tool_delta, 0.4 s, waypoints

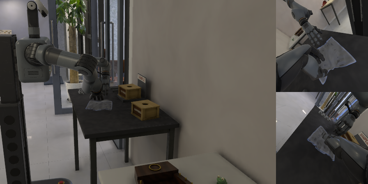R -274 590 1748, 4 100 4, -5 -3 100, 28, tips 58 103 74, 33 143 96, 6 153 101, -22 142 100. L -257 560 1989, 0 100 -2, -5 2 100, 30, tips 17 -24 123, 26 -70 125, 6 -70 124, -15 -70 121. Base. Camera 1460, 1 26 96, 100 -2 0

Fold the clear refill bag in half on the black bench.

R500500500500500500499t500500500i500500501m500499501r500503496 L501500565504500499499t500500501i500500501m500500500r500500500 B500500500
